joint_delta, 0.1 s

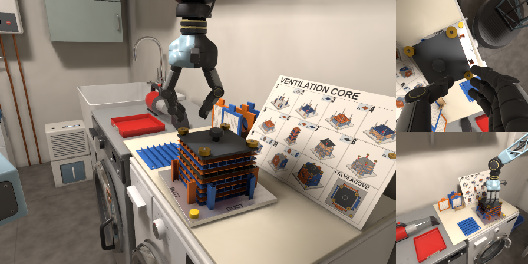R joints 53 18 47 123 -18 46 -126, 557 -104 223, 0 0 -100, -66 75 0, 34, tips 0 -29 175, 30 27 178, 0 28 178, -30 27 178. Torso joints 530. Base. Camera 92 -519 402, 71 60 -36, 65 -76 3

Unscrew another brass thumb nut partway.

R456490439489525505705499t500500500i500500500m500500500r500500500 B500500500
